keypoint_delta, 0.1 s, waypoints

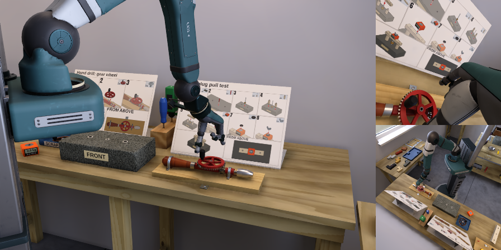R 75 439 1110, 0 100 0, 78 0 63, 70, tips 15 -12 123, 16 102 125, 6 44 78. Base. Camera 557, 0 32 95, 100 0 0

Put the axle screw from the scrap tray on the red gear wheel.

R495500503504500503497500497t500505501i500496499m500499497 B500500500
